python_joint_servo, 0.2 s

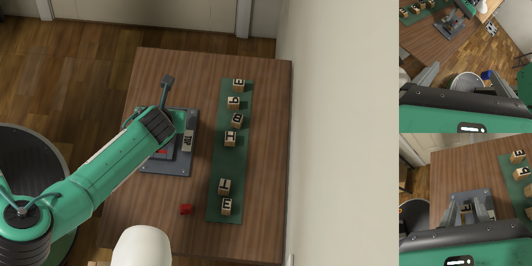R joints 97 65 -115 109 -62 34 -46, 574 -244 60, 25 65 -72, 94 -35 1, 38. L joints 59 32 -38 107 -75 88 -7, 523 55 241, -18 -75 -63, -92 -9 38, 110. Torso joints 581. Base. Camera 425 -1118 1340, 14 52 -84, 97 -25 1
right.servo_j([1.690, 1.139, -2.011, 1.907, -1.090, 0.593, -0.807])
right.gripper.move(0.038)
left.servo_j([1.031, 0.553, -0.672, 1.865, -1.315, 1.540, -0.119])
left.gripper.move(0.110)
torso.move(0.581)
base.move(0.000, 0.000, 0.000)

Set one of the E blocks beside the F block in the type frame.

right.servo_j([1.673, 1.071, -1.968, 1.815, -1.043, 0.625, -0.831])
right.gripper.move(0.040)
left.servo_j([1.031, 0.552, -0.672, 1.863, -1.316, 1.540, -0.120])
